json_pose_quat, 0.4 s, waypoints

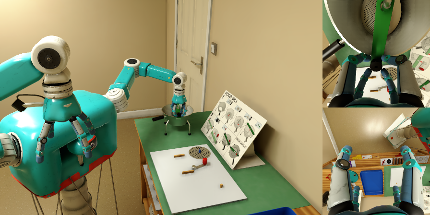R 411 -236 496, 0 0 -100, 0 100 0, 126, tips 0 -73 123, 72 0 123, 0 72 123, -72 0 123. L 196 628 165, 0 0 -100, 4 100 0, 36, tips 0 25 123, 24 0 122, 0 -24 123, -25 0 123. Base. Camera 892 -527 830, -53 74 -42, 82 58 0
{"right": {"position": [0.411, -0.236, 0.496], "rotation": [0.000, 0.000, -1.000, 0.000], "gripper": 0.126, "thumb": [0.000, -0.073, 0.123], "index": [0.072, 0.000, 0.123], "middle": [0.000, 0.072, 0.123], "ring": [-0.072, 0.000, 0.123]}, "left": {"position": [0.196, 0.628, 0.165], "rotation": [0.001, -0.021, -1.000, 0.002], "gripper": 0.036, "thumb": [0.000, 0.025, 0.123], "index": [0.024, 0.000, 0.122], "middle": [0.000, -0.024, 0.123], "ring": [-0.025, 0.000, 0.123]}, "base": [0.000, 0.000, 0.000]}

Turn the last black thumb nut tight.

{"right": {"position": [0.412, -0.236, 0.496]}, "left": {"position": [0.196, 0.628, 0.166], "rotation": [-0.001, 0.408, -0.913, 0.001], "index": [0.025, 0.000, 0.122]}}
